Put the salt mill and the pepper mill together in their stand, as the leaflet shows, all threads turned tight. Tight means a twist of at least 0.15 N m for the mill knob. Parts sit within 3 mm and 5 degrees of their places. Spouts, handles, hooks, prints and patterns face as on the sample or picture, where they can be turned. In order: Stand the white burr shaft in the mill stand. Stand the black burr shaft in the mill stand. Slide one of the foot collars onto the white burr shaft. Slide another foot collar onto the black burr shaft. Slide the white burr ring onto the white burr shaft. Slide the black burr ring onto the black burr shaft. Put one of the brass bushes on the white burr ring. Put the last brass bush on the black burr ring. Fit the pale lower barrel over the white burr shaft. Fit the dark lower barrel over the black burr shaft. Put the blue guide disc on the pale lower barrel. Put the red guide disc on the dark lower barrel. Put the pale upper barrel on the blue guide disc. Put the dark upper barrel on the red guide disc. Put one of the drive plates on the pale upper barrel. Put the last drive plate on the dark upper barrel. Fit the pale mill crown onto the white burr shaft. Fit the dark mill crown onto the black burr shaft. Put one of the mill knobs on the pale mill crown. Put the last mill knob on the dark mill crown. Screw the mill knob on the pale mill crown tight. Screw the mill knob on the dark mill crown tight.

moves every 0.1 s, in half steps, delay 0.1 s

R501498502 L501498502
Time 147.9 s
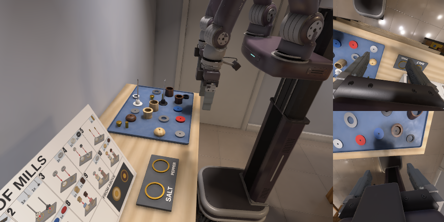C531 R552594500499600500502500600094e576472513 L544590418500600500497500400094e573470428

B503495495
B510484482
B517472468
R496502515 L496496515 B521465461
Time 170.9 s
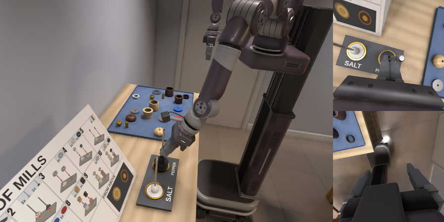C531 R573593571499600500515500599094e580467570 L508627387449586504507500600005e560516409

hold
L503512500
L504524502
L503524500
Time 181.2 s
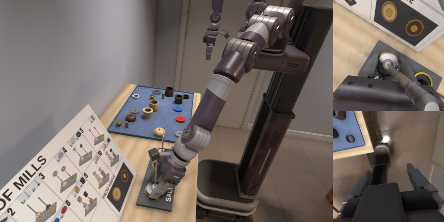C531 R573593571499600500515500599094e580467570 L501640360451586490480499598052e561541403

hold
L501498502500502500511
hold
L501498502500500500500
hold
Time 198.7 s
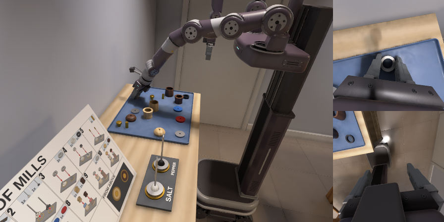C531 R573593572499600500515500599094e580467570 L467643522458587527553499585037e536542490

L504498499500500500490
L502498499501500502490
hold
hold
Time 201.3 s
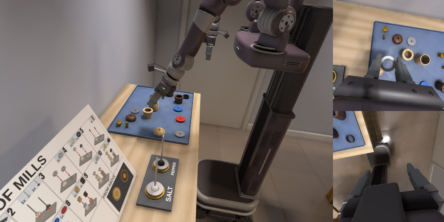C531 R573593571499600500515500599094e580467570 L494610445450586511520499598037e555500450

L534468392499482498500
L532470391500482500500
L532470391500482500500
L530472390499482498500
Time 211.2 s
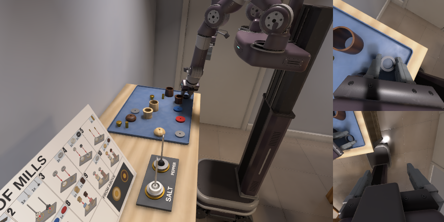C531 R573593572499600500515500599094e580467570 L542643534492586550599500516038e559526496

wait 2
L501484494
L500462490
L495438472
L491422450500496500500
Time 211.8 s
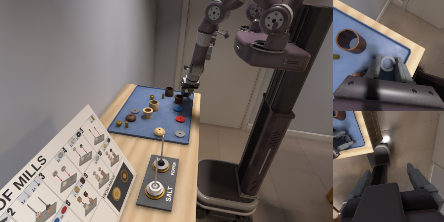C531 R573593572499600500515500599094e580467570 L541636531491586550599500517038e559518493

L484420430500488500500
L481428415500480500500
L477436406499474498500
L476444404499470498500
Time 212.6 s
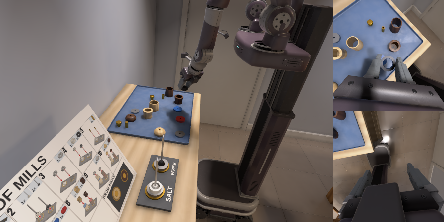C531 R573593572499600500515500599094e580467570 L532611495474586545587500550038e561494469

L474462391497464500500
L474466391499464498500
L474470391499466498500
L474472388497466500500
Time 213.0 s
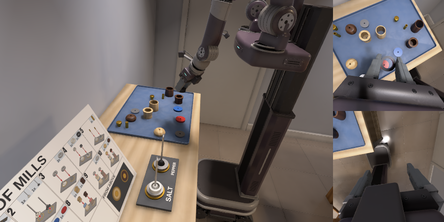C531 R573593572499600500515500599094e580467570 L525602468464586536569499572038e563486452

L473472387498464501500
L473474387500464500500
L474478388499466498500
L473480387497466500500
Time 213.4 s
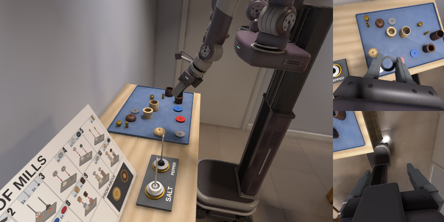C531 R573593571499600500515500599094e580467570 L520598447457586527551499586038e565483443

L473482384498464501500
L475484383498464501500
L475488383497464500500
L473490384497466500500
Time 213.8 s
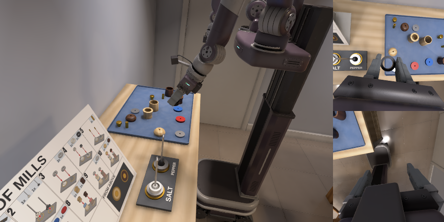C531 R573593571499600500515500599094e580467570 L513594420451586513525499597038e565482430

L473496384498470501500
L476504387498476501500
L480514396498486501500
L482522410498492501500
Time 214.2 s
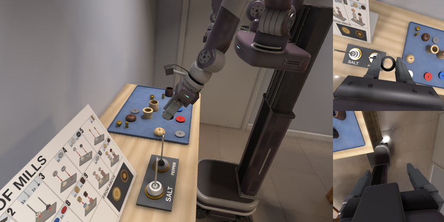C531 R573593571499600500515500599094e580467570 L508595399450586505509499600038e563485421

L487524440
L495522469
L499510488
hold
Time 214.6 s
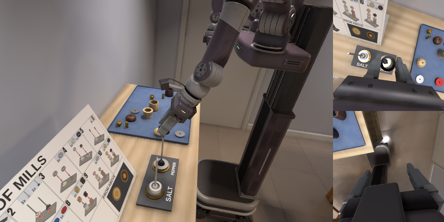C531 R573593571499600500515500599094e580467570 L505601387449586504507499600038e562493413

hold
hold
hold
hold
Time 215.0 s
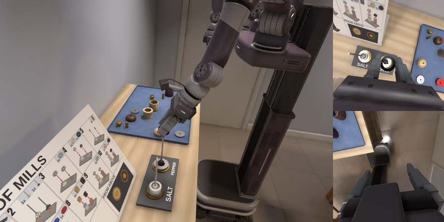C531 R573593571499600500515500599094e580467570 L505600387449586504507500600038e562493413

hold
L503496505
hold
hold
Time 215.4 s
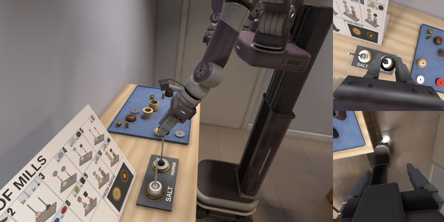C531 R573593571499600500515500599094e580467570 L505600387449586504507500600038e562493413

hold
L503516500
L503540500
L503570500
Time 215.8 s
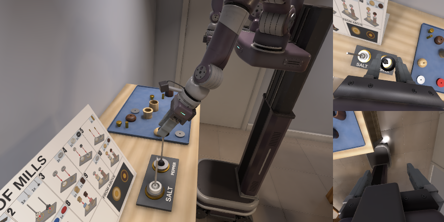C531 R573593571499600500515500599094e580467570 L505605387449586504507499600038e561497412

L504594502
L504606502
L504604502
L501584502
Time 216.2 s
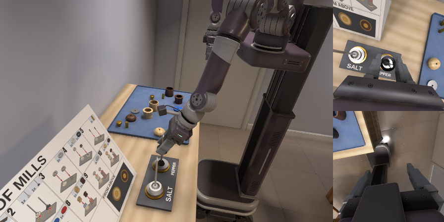C531 R573593571499600500515500599094e580467570 L505627387450586504507499600038e559517410

L502560503
L504536502
L503518500
hold
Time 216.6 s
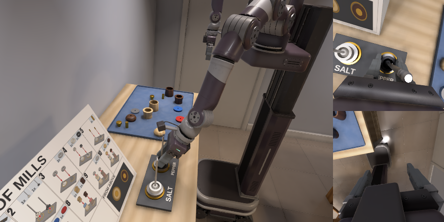C531 R573593571499600500515500599094e580467570 L505636387449586504507500600038e559526410

L501500502
L501498502
hold
L501498502500500500510
hold
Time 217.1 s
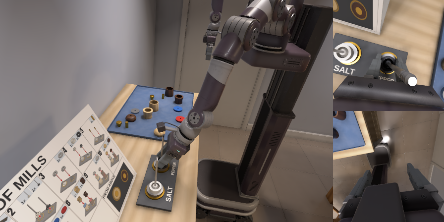C531 R573593571499600500515500599094e580467570 L505637387449586504507500600039e559527410

hold
hold
L506494501
L518488502
L534478503
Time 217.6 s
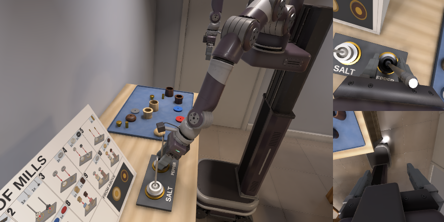C531 R573593571499600500515500599094e580467570 L506637387449586504507500600048e560526410

L557462508
L570448516
L553450536502504499500
L521458556502506499500
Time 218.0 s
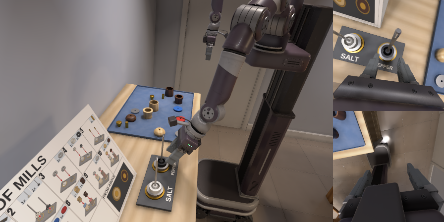C531 R573593571499600500515500599094e580467570 L518628389449586503507500600048e566514410

L476476573502512499500
L443490582500518500500
L426500582500520500500
L419504583500520500480
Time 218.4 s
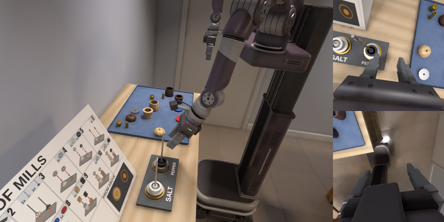C531 R573593571499600500515500599094e580467570 L511624405450586508517500599048e559511420

L418506578500522500500
L417508577501522502500
L414510576501522502500
L414512576501520502500
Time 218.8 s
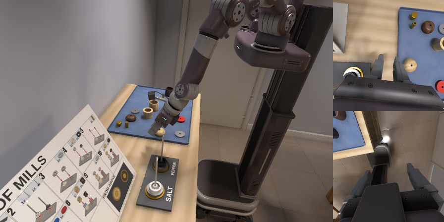C531 R573593571499600500515500599094e580467570 L495626420452586515530500595028e549514427

L414512576500520500500
L419510575500520500500
L426508572501514502500
L436504568501508502500
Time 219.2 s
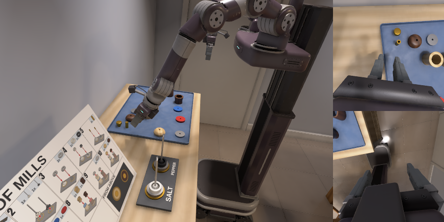C531 R572593571499600500515500599094e580467570 L474629438456587523545499589028e536523439

L454500550500504503500
L473498531
L487498517
hold
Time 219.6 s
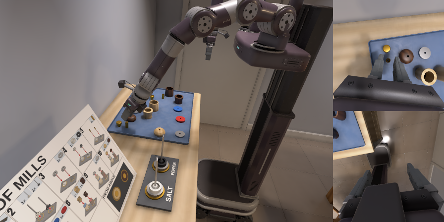C531 R573593571499600500515500599094e580467570 L466630448456586524548499588028e534526444

hold
hold
L503514500
L504530499
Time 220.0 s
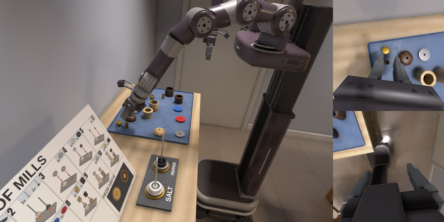C531 R573593571499600500515500599094e580467570 L465630448456586525548499588028e534528444

L504540499
L502538499
L503526500
L503510500
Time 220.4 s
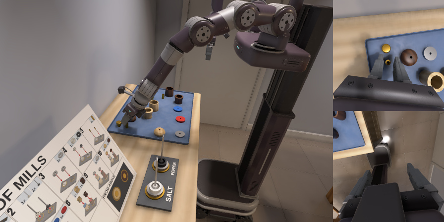C531 R573593571499600500515500599094e580467570 L466638448456586525548499588028e534535444

L503502500
hold
hold
L501498502500500500472
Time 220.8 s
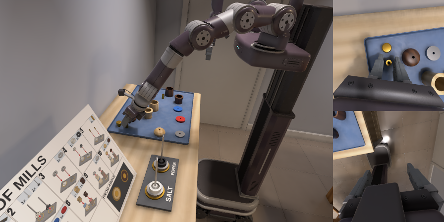C531 R573593571499600500515500599094e580467570 L466640448456586525548499588028e535537444

hold
hold
L503498500
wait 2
L506482498
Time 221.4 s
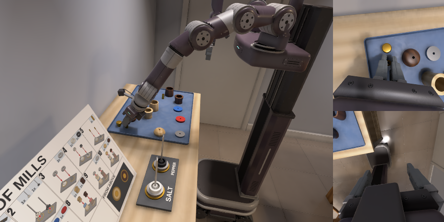C531 R573593571499600500515500599094e580467570 L465640448456586525548499588013e534537444

L513462493
L524436483500498500500
L539416472500496500500
L551408458500488497500
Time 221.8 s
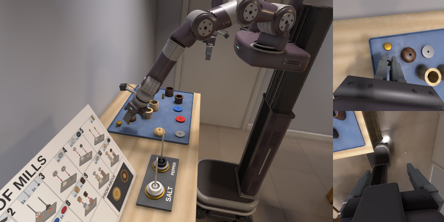C531 R572593571499600500515500599094e580467570 L470628444455586523546500589013e536522441

L558414451499482496500
L563420443499478496500
L566426438499476496500
L567436432499474496500
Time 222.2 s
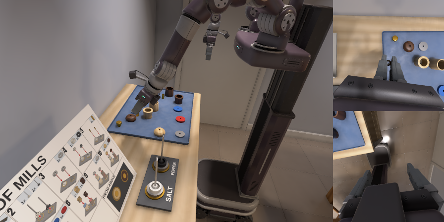C531 R573593571499600500515500599094e580467570 L482611432453587516531500595013e543502436

L567440425499474496500
L565446419499474496500
L560454415499474496500
L557460408500474497500
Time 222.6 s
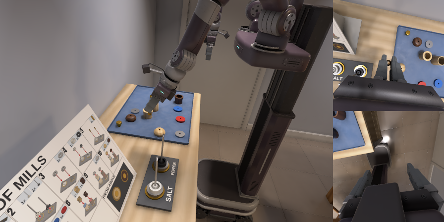C531 R573593571499600500515500599094e580467570 L494601417453588508515499599013e551492431

L553468403500474497500
L549476396499474496500
L542484394499474496500
L533492388498474497500
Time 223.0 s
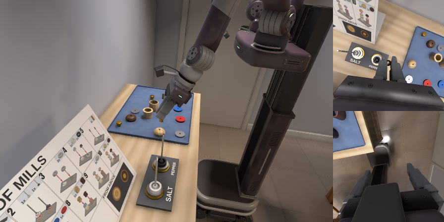C531 R573593571499600500515500599094e580467570 L504595395454589499496499600013e559485422

L526500388499476498500
L518508394499484498500
L509512410499492498500
L504510430
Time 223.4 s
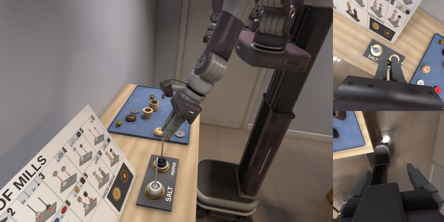C531 R573593571499600500515500599094e580467570 L509596370457590493482499598013e563491408

L503506459498498501500
L502502482
hold
hold
